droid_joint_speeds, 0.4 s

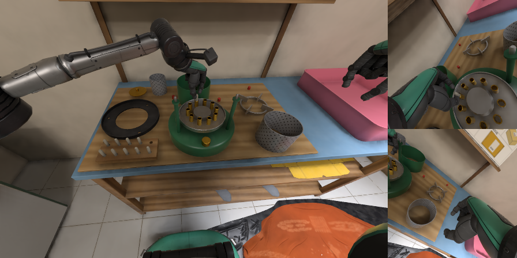R joints -9 74 56 119 82 -94 16, 401 -432 272, -1 0 -100, 100 -1 -1, 24, tips 15 20 125, 15 73 126, 7 43 74, -10 40 66, -21 39 59. L joints 98 21 -84 86 72 -62 32, 573 -66 161, -1 -4 -100, -79 61 -2, 11, tips 15 -29 124, 15 -65 125, 7 -44 70, -10 -41 63, -22 -40 57. Torso joints 221. Base. Head -6 40. Camera 148 -6 449, 66 -8 -75, -10 -100 2

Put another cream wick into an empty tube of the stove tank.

[0.00, 0.00, 0.00, 0.01, 0.00, 0.00, 0.00, 0.75, 0.000, 0.000, 0.000, 0.000, 0.000, 0.000, 0.000, 0.000, 0.000, 0.000, 0.000, 0.000, 0.000, 0.000, 0.000, 0.21, 0.23, 0.13, 0.25, 0.27, -0.19, -0.09, 0.89, 0.000, 0.000, 0.000, 0.000, 0.002, 0.000, -0.002, 0.001, 0.007, 0.001, 0.002, 0.003, -0.001, 0.000, 0.006, 0.001, 0.000, 0.000, 0.000, 0.00, 0.00]
